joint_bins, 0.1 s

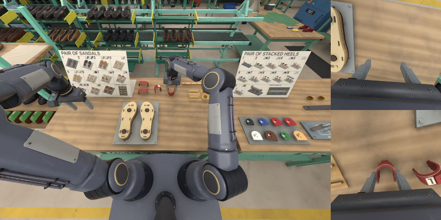R joints -13 62 12 53 -31 74 37, 616 -43 37, 0 0 -100, 13 99 0, 48. L joints 10 9 -18 94 -16 68 -21, 382 439 147, 0 0 -100, -5 100 0, 76. Torso joints 505. Base. Head 0 56. Camera 44 1 626, 56 0 -83, 0 -100 0

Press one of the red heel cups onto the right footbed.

128 128 128 128 128 128 128 83 128 128 128 128 128 128 128 175 128 128 128 128 128 128
